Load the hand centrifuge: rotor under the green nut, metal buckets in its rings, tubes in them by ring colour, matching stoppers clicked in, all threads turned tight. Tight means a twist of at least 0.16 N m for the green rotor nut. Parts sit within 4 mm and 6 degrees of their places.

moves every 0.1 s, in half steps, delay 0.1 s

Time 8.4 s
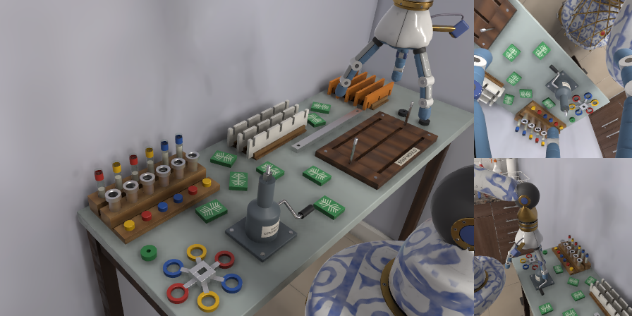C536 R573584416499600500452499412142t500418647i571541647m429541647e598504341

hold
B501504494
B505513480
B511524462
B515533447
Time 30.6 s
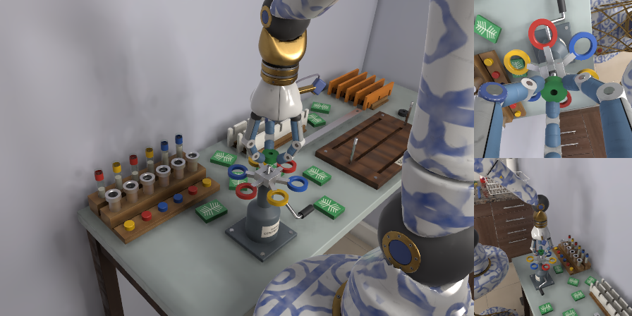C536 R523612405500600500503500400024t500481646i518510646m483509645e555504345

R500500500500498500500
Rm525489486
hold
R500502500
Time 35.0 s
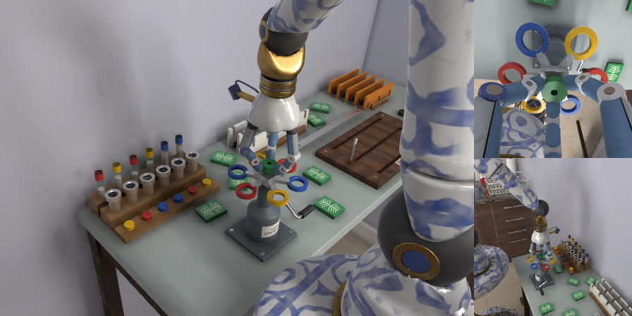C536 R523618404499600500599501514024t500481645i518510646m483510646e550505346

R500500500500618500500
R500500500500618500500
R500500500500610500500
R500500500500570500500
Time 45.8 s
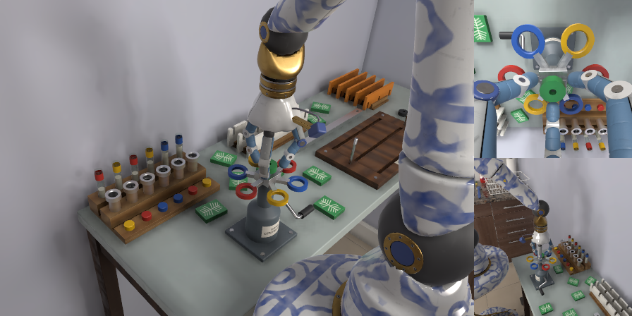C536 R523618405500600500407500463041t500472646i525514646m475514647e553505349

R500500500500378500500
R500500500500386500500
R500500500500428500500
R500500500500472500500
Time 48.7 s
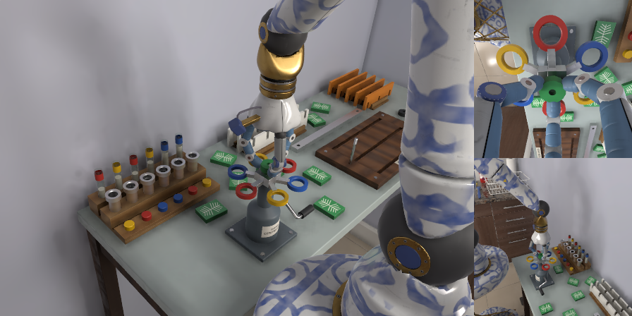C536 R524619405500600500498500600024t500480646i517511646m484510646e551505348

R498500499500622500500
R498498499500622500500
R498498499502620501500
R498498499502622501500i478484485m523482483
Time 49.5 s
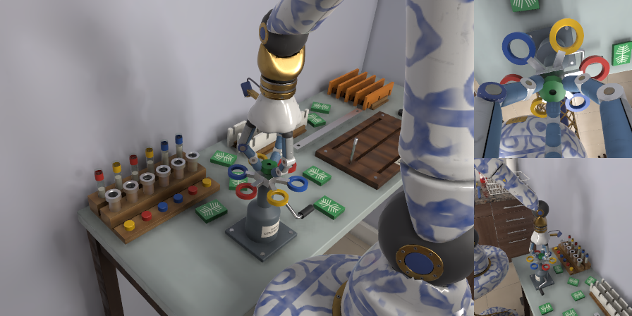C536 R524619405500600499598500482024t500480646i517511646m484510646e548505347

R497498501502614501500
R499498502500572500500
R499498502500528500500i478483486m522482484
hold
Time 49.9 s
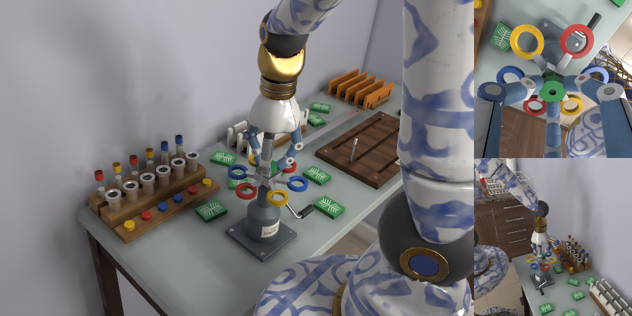C536 R524619404500600500569500427024t500480646i517510646m484510646e548505346

hold
Rt500516493i483487490m518486489
R499498502500498500500t500505498i494495497m506495497
R499498502500496500500t500499500i501500500m499500500
Rt500499500i501501500m499500500
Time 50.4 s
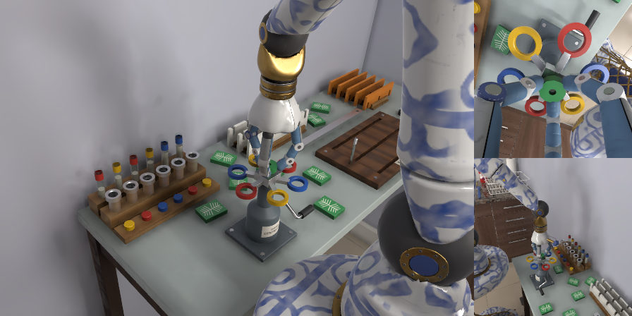C536 R524619404500600500567500426026t500479646i518511646m483510646e548505346

R499500502500496500500t500498500i501500500m499501500
R499500502500488500500t500498500i502500500m499501500
R499500502500450500500t500495500i505502500m495503500
R500500500500406500500i506502500m494503500
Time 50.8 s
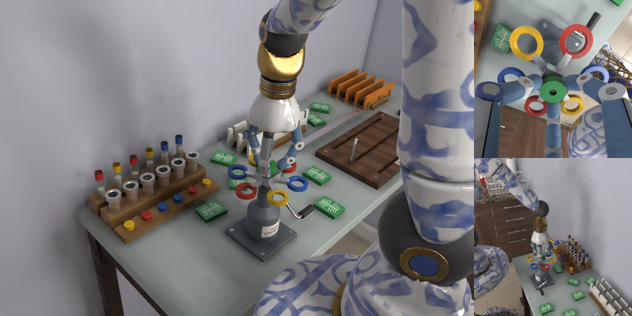C536 R523618405500600500571500429030t500477646i519512647m481512647e548505346

R500500500500384500500
R500500500500380500500t500498500i502501500m497501500
R500500500500380500500m499500500
R500500500500378500500
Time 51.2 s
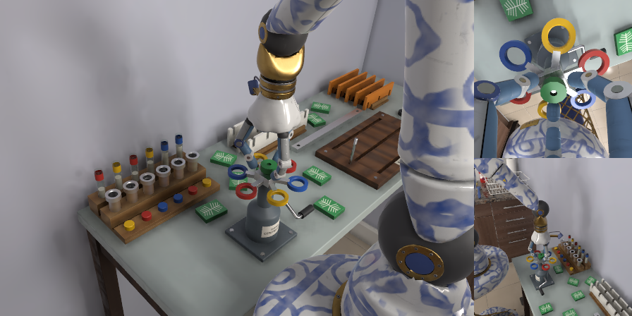C536 R523619405500600500600500497041t500472646i525514647m475515647e549505347

R500500500500378500500
R500500500498378499500
R500500500498378499500
R500500500500378500500
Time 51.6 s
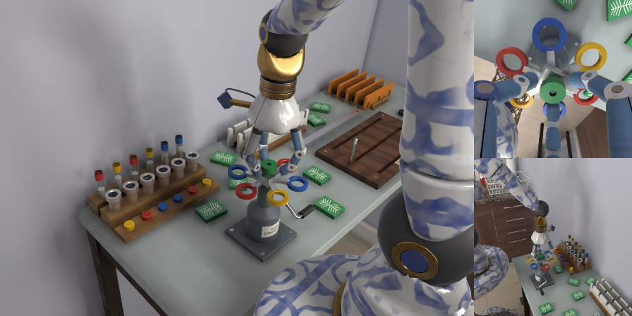C536 R523619405500600500565500576041t500472646i525514647m475515647e550505347

R500498500500380500500
R500498500500380500500
R500500500500378500500
R502500501500378500500
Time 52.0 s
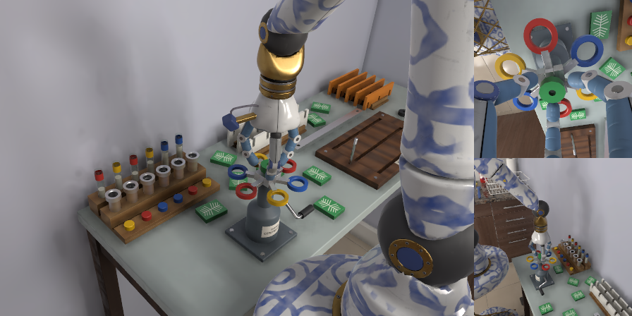C536 R523618405500600500484500599041t500472646i525514647m475515647e551505348

R500500500500380500500
R500500500501380498500
R500500500501378498500
R500498500500378500500
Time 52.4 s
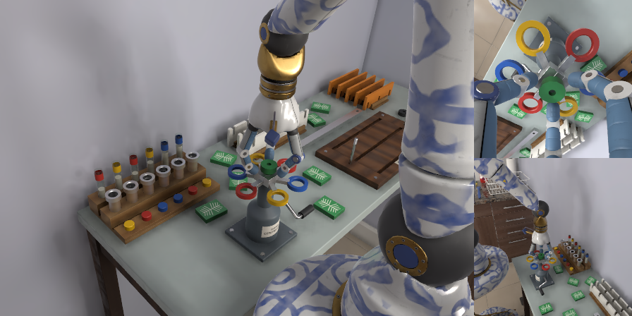C536 R523619405500600500408500540041t500472646i525514647m475515647e552505348

R500498500498380499500
R500500500498378499500
R500500500500378500500
R500500500500380500500
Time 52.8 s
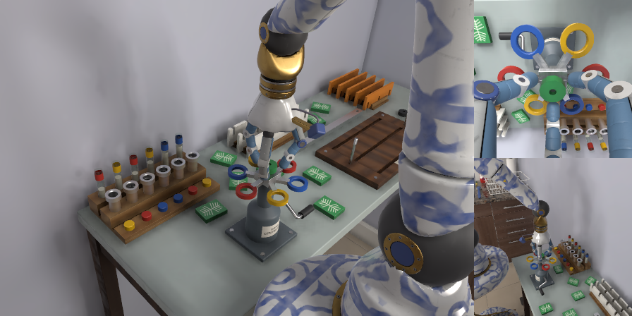C536 R523619405500600499407500464041t500472646i525514647m475515647e553505349

R500500500500380500500
R500500500500386500500
R500500500500428500500
R500500500500472500500
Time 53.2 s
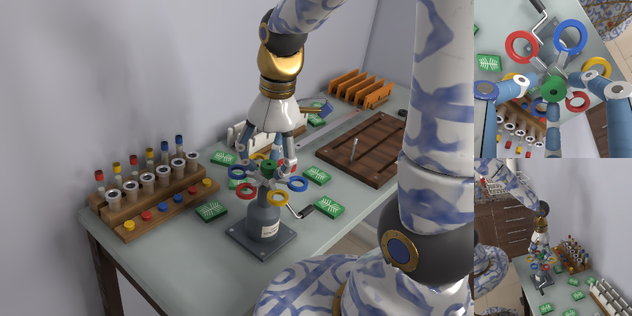C536 R523619405500600499473499404041t500472646i525514647m475515647e553505349

R500500500
hold
Rt500502500i498498500m503498500
Rt500504500i496497500m505497500
R500498500500502500500t500504500
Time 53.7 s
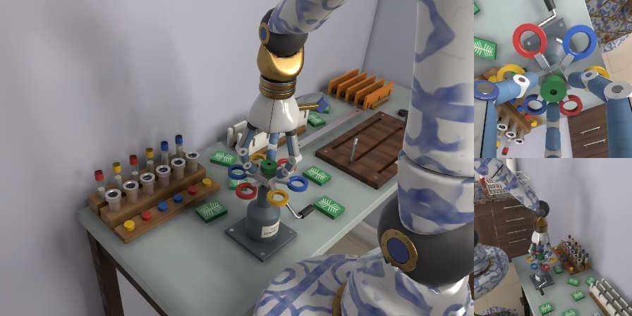C536 R523619405500600499478499402039t500472646i524514647m476514647e553505349

Rt500504500i496498500m505497500
R500500500500504500500t500504500i496498500m505497500
Rt500504500i496498500m505497500
Rt500504500i499500500m501499500
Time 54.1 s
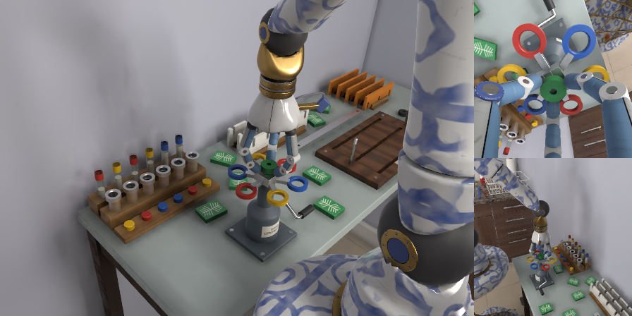C536 R523618405500600499476499403030t500477646i520511647m481511647e553505349

R502500501500502500500t500503499i494497498m506496497
R502500501500510500500t500511495i484491492m516491491
R500500500500550500500t500518491i475486485m525485484
R500500500500594500500t500520490i474485483m527484482
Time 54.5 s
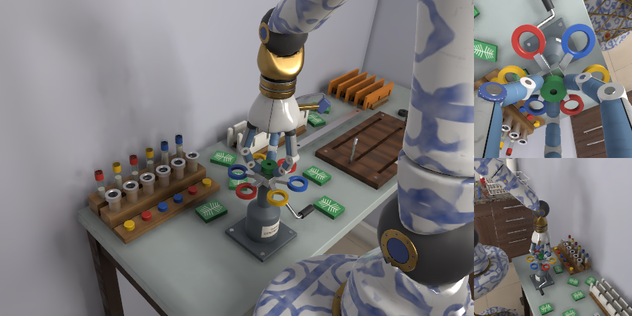C536 R523619405500600499473499404026t500479646i519511647m482510647e553505349

R500500500500616500500t500519490m526485483
R501498498500620500500m526486483
R501498498500622500500
R501498498500622500500
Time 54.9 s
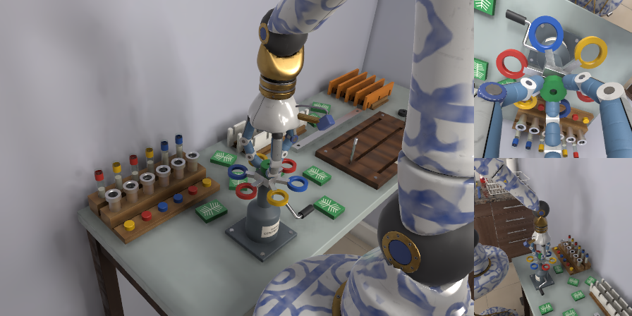C536 R523619405500600500414499449024t500480646i518510646m483509646e553505349

R501498498500622500500
R499498497500622500500
R499498497500622500500
R499498497500620500500
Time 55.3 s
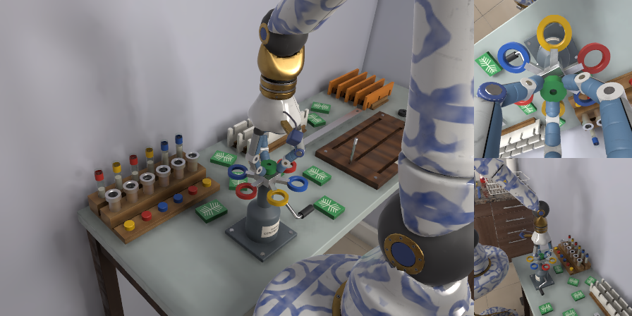C536 R524619405500600500406500534024t500480646i518510646m483509646e552505349

R499498497500620500500
R498498499502622501500
R496498499502622501500
R496498499501620503500
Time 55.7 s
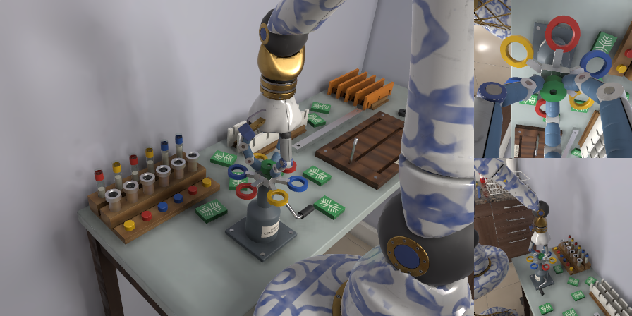C536 R524619405500600500466500594024t500480646i518510646m483509646e551505348

R496498500499620502500
R496498500500622500500
R497498501500622500500
R497498501502622501500
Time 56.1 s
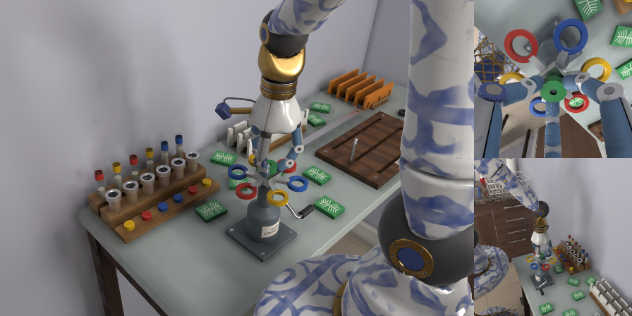C536 R524619405500600499560500580024t500480646i518510646m483509646e550505348

R497498501502620501500e489500494
R497498503502620501500
R497498503502620501500m526487483
R499498504502622501500
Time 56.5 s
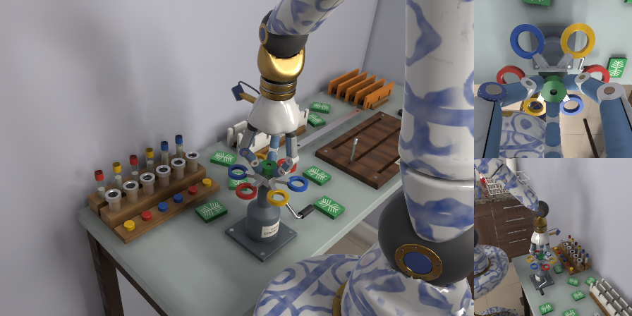C536 R523619404500600500600500505024t500480646i518510646m483509646e549505347

R499498504500622500500
R499498502500614500500
R501498503502572501500
R501498503502528501500
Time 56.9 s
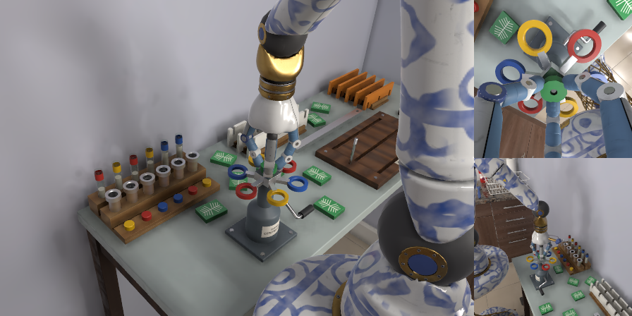C536 R523619404500600499576500435024t500480646i518510646m484510646e547505346

hold
hold
R501498503500498500500t500514493i479489488m520490488
R501498503500496500500t500505498i493496497m507496497
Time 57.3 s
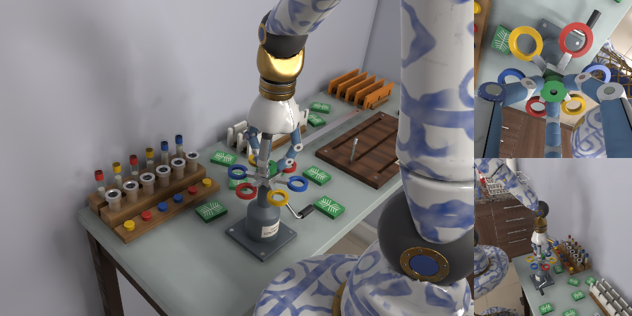C536 R523619405500600500567500426024t500480646i518510646m484510646e547505346

Rt500499500i501500500m499500500
R501498503500496500500t500499500i501500500m499500500
R501500503500496500500t500498500i502501500m499501500
R500500500500488500500t500498500i502501500m499501500
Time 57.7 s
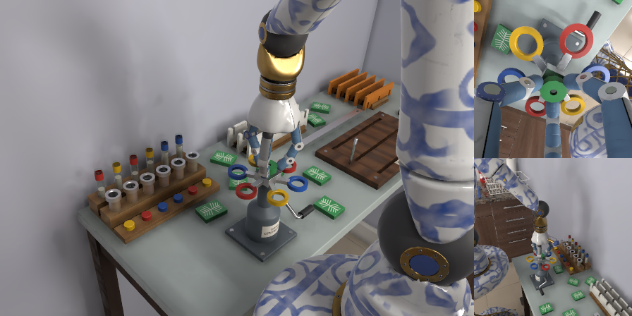C536 R523619405500600500568500427029t500478646i520511647m481511647e547505346

R500500500500448500500t500494500i505502500m495503499
R500500500500406500500i504502500m494504499
R500500500500384500500i503502500
R500498500500380500500m498501500
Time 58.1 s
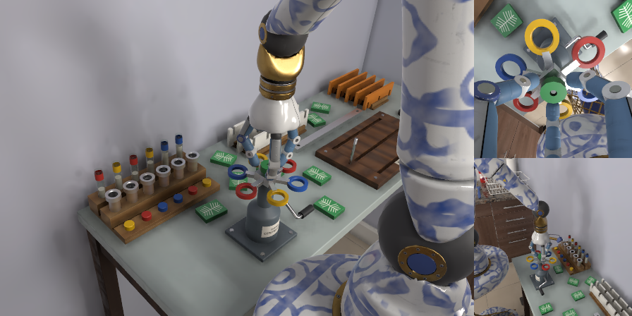C536 R523619405500600500594500465039t500473646i524513647m476514646e548505347

R500498500500378500500
R500500500500378500500
R500500500500378500500
R500500500500380500500
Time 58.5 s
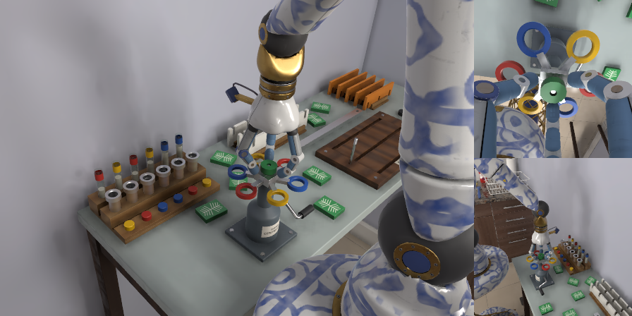C536 R523619405500600500586500551041t500472646i525514647m475514646e549505347

R500500500500380500500
R500500500498378499500
R500500500498378499500
R500500500500378500500
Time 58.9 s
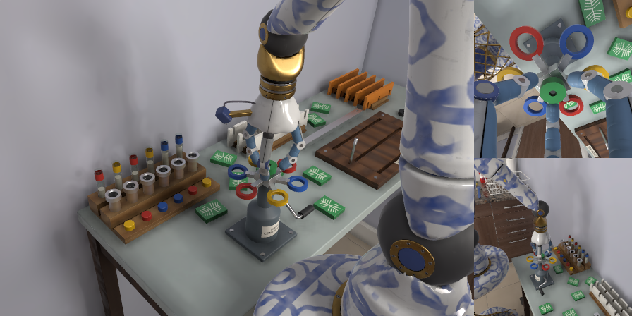C536 R523619405500600500516500599041t500472646i525514647m475514646e550505348

R500500500500380500500
R500498500500380500500
R499500502500378500500
R500500500500378500500
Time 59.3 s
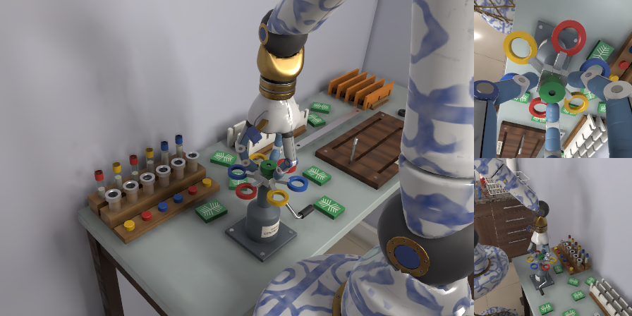C536 R523619405500600500434500575041t500472646i525514647m475514646e551505348

R500500500501378498500
R500498500501380498500
R500498500500380500500
R500500500498380499500
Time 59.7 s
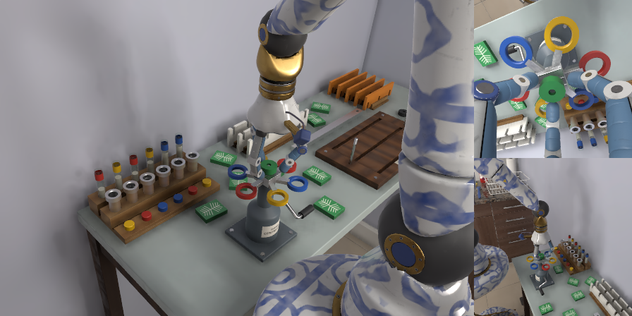C536 R523619405500600500400500496041t500472646i525514647m475514646e552505349

R500500500500378500500
R500500500500378500500
R502500501500378500500
R500500500501386498500
